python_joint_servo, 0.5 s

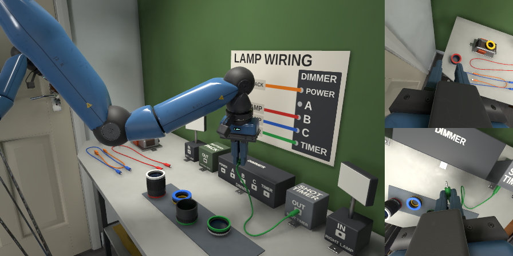R joints 46 24 89 9 -108 -55, 459 -557 142, 18 4 -98, 22 -98 0, 11. L joints 29 0 137 28 -98 -26, 482 317 276, 70 -14 -70, -20 -98 0, 30. Torso joints 721. Base. Camera -183 -865 448, 77 57 -29, 59 -81 -2
right.servo_j([0.801, 0.420, 1.560, 0.163, -1.882, -0.960])
right.gripper.move(0.011)
left.servo_j([0.498, 0.003, 2.397, 0.486, -1.716, -0.454])
left.gripper.move(0.030)
torso.move(0.721)
base.move(0.000, 0.000, 0.000)

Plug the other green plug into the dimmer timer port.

right.servo_j([0.851, 0.419, 1.287, 0.089, -1.555, -0.521])
right.gripper.move(0.000)
left.servo_j([0.497, 0.003, 2.396, 0.485, -1.715, -0.453])
